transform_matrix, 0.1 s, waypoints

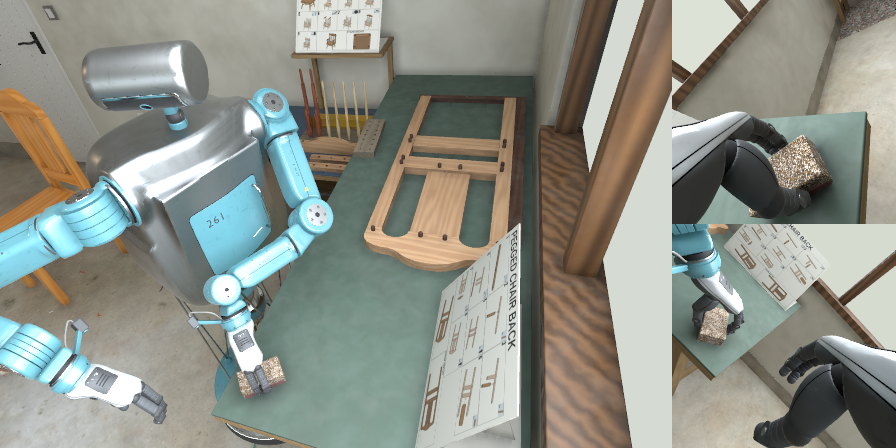R 291 -401 167, 0 0 -100, 91 42 0, 64, tips 15 7 124, 21 86 125, 5 86 125. L 335 -195 24, 0 0 -100, -94 35 0, 51, tips 16 -15 124, 24 -80 125, 6 -83 125. Base. Camera 882 -404 896, -54 54 -65, 77 62 -13
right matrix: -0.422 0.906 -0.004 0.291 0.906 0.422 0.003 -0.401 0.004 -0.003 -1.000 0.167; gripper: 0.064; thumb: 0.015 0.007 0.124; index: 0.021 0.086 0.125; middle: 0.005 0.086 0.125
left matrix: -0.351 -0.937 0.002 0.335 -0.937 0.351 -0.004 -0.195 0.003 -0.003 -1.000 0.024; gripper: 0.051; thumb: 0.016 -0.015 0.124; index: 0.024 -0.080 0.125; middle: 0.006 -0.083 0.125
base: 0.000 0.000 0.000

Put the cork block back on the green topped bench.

right matrix: -0.422 0.907 -0.004 0.291 0.907 0.422 0.006 -0.401 0.007 -0.001 -1.000 0.167; gripper: 0.065; index: 0.021 0.087 0.125; middle: 0.005 0.087 0.125
left matrix: -0.351 -0.936 0.002 0.335 -0.936 0.351 -0.004 -0.195 0.003 -0.003 -1.000 0.024; gripper: 0.038; thumb: 0.017 -0.015 0.124
base: 0.000 -0.001 0.000
